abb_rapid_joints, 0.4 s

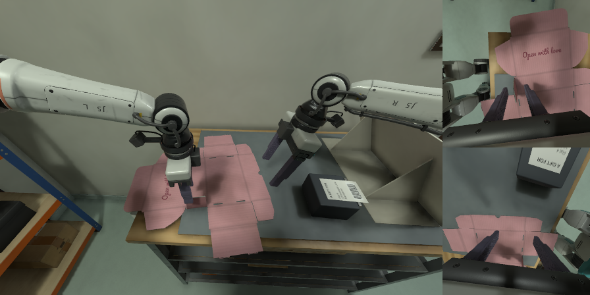R joints 99 45 -99 98 -74 74 -40, 480 -154 137, 0 28 -96, -100 -1 0, 95. L joints 113 25 -118 107 -75 69 -10, 419 96 106, 0 1 -100, 99 12 0, 45. Torso joints 363. Base. Head 0 42. Camera 154 -1 519, 74 0 -67, 0 -100 0
T_ROB_R: MoveAbsJ [98.8,45.5,-98.7,97.8,-73.7,74.4,-40.5], vmax, fine, tool0;
T_ROB_R: g_MoveTo 94.8;
T_ROB_L: MoveAbsJ [112.7,25.2,-117.5,106.7,-74.5,68.8,-9.7], vmax, fine, tool0;
T_ROB_L: g_MoveTo 45.3;
Set_torso [362.9];
Set_base [0.0,0.0,0.0];
Set_head [0.0,42.1];

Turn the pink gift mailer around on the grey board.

T_ROB_R: MoveAbsJ [98.4,48.1,-98.1,96.7,-73.0,75.1,-43.6], vmax, fine, tool0;
T_ROB_L: MoveAbsJ [111.7,22.0,-116.5,105.2,-74.5,68.3,-7.7], vmax, fine, tool0;
Set_base [0.0,-0.1,0.0];
